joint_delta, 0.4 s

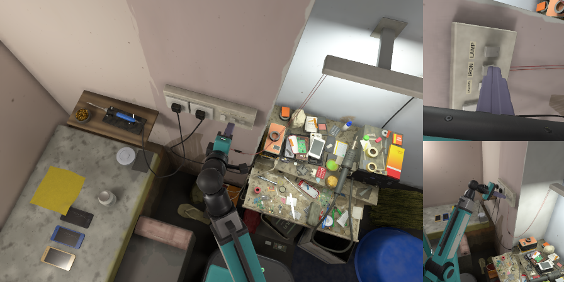R joints -43 133 51 -38 -82 -60, 588 283 1067, 88 0 -47, -47 0 -88, 0. Torso joints 282. Camera 134 214 2075, 36 11 -93, 30 -96 0

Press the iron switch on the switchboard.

R509495505507509498500
